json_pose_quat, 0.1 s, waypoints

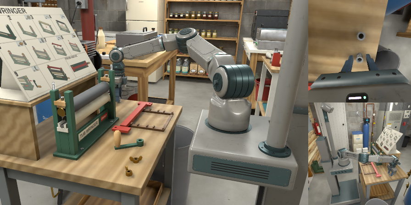R 612 -279 27, 0 0 -100, 17 -99 0, 40. Base. Camera 92 895 461, 25 -91 -34, -96 -27 2
{"arm": {"position": [0.612, -0.279, 0.027], "rotation": [0.002, -0.996, -0.085, -0.001], "gripper": 0.040}, "base": [0.000, 0.000, 0.000]}

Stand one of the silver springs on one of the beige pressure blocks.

{"arm": {"position": [0.612, -0.280, 0.024], "rotation": [0.002, -0.996, -0.089, -0.001]}}
